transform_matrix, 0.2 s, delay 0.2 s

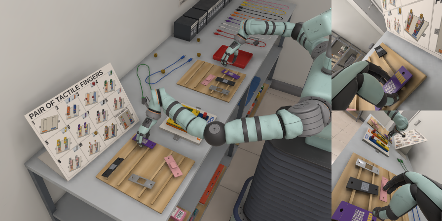R 501 -231 951, 0 1 -100, 50 87 1, 42, tips 12 12 104, 17 67 105, 4 67 105. L 635 400 874, 0 2 -100, -4 -100 -2, 30, tips 13 -19 104, 18 -61 105, 3 -62 105. Base. Camera 137 1113 1847, 36 -64 -68, -87 -49 1
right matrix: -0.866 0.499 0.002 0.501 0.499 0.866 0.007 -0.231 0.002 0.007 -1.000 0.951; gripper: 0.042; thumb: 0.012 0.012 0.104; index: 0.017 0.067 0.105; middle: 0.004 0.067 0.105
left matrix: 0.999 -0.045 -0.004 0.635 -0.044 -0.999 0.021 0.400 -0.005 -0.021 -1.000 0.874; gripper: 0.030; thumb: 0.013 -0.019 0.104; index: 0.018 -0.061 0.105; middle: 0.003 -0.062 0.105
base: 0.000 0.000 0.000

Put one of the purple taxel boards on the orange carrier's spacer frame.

right matrix: -0.866 0.499 0.002 0.501 0.499 0.866 0.007 -0.231 0.002 0.007 -1.000 0.952; thumb: 0.013 0.012 0.104; middle: 0.004 0.066 0.105
left matrix: 0.999 -0.044 -0.004 0.634 -0.044 -0.999 0.021 0.399 -0.005 -0.021 -1.000 0.877; gripper: 0.014; thumb: 0.014 -0.033 0.101; index: 0.017 -0.050 0.103; middle: 0.003 -0.056 0.103
